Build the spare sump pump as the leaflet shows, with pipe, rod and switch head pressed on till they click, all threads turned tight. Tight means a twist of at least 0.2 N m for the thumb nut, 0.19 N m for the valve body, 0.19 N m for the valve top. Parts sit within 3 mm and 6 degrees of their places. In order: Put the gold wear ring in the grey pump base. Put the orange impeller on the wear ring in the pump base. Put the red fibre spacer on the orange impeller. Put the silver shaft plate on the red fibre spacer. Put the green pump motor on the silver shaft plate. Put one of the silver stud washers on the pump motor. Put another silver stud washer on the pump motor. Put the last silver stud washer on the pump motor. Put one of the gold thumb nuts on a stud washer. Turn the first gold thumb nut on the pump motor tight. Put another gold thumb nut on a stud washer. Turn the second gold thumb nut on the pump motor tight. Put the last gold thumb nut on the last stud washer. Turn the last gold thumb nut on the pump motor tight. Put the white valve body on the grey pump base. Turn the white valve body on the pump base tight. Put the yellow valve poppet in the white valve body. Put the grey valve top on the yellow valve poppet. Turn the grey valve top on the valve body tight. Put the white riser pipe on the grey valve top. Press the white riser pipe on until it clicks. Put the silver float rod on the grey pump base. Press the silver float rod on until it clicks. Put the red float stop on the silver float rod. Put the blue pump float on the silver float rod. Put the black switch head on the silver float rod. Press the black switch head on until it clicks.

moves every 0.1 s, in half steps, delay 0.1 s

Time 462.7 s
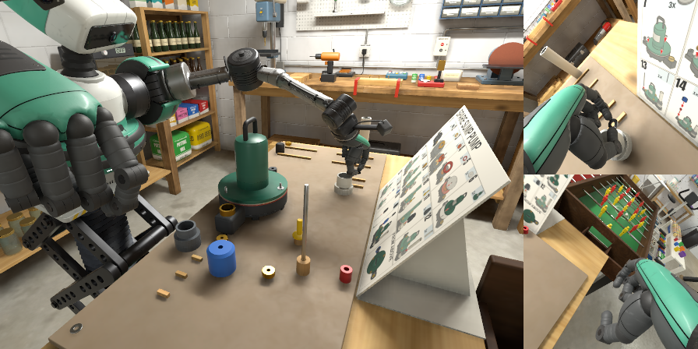C526 R466533302501600500594499465025t516519606i516574608m506543574r490540566l479539560e373534309 L562590436501600499435500424004t517468607i519440608m507456567r490458559l478459554e491524482

L408474520t500498499i500504499
L410474520i500504498
L414472519t500497499m500500499
L423468516t500497498i501505497m500500498r500499499l500500499e486478541
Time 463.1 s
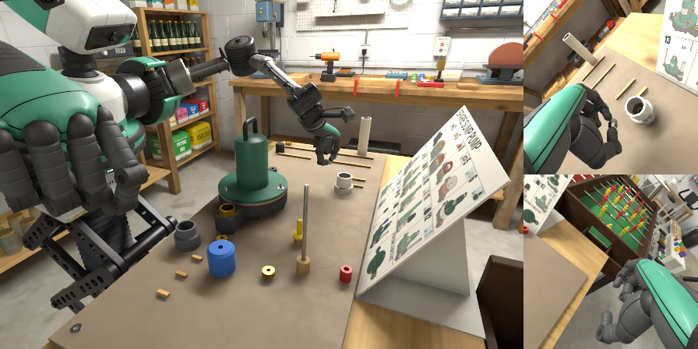C526 R466533302501600500594499465025t516519606i516574608m506543574r490540566l479539560e373534309 L542584440501600499435500424004t517468607i518440608m507456567r490459560l478459554e488518496

L445472510r500499498e487478524
L466480505i501505498
L486490502i501504498l501500499
Lt500498499i500503499l501500500
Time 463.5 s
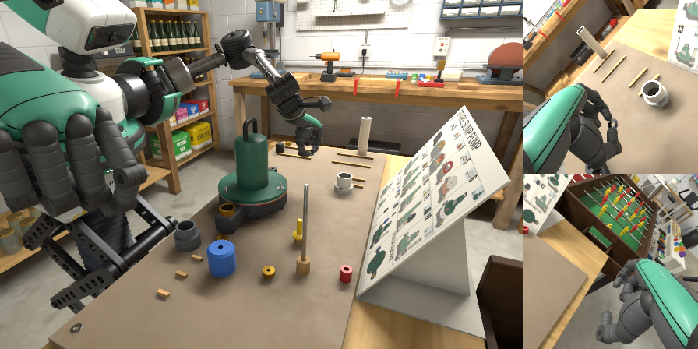C526 R466533302501600500593499465025t516519606i516574608m506543574r490540566l479539560e373534309 L534580441501600499435500424004t517468607i518440608m507456566r490458558l478459553e486514500

Lm500500501r500500501l501500501
Lm500500502r500501502
Li501503498
R500502500e494492501 L500502500
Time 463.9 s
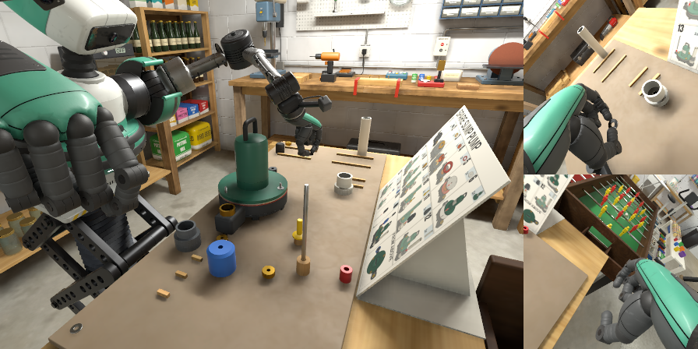C526 R466533302501600500594499465025t516519606i516574608m506543574r490540566l479539560e373534309 L534580441500600499435500424004t517468607i518440608m507456567r490459560l479459554e486515500

Re490488501 Le499492496
Re488484504 Le499488494
Re486480504 L498502500e499484492
Re482474505 Le497478490
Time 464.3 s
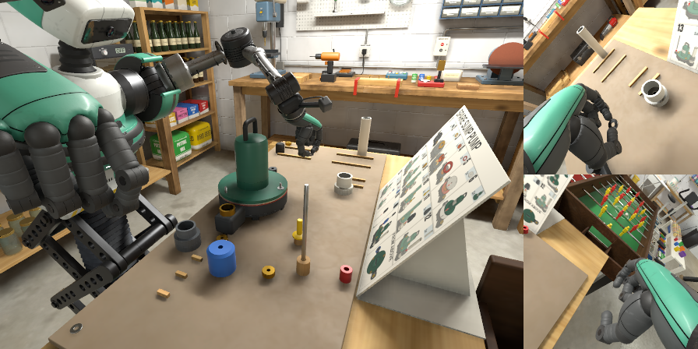C526 R466533302501600500593499465025t516519606i516574608m506543574r490540566l479539560e371530310 L534580441500600499435500424004t517468607i519440608m507456568r490459560l479459554e486512499

Re481472505 Le497478490
R500504500e481470505 Le497476492
R500502500e481466505 Le496472488
Re482470505 Le498476488
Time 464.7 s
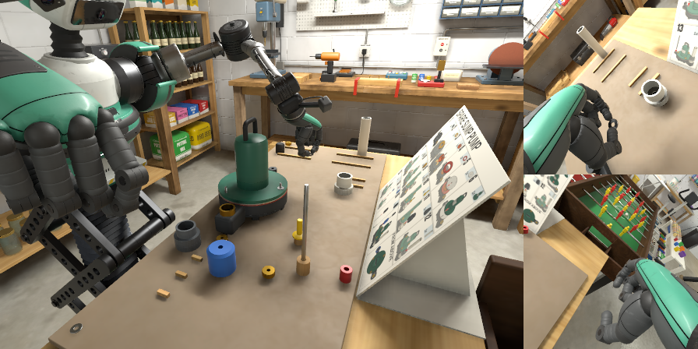C526 R466534302500600500594499465025t516519606i516574608m506543574r490540566l479539560e367524311 L534580441500600500435500424004t517468607i519440608m507456568r490459560l479459554e485506497

R498500500e484470504 Le499478490
Re485466506 L500498500500500500500e497476490
Re485462506 Le496474488
R498500500e486466504 Le496476488
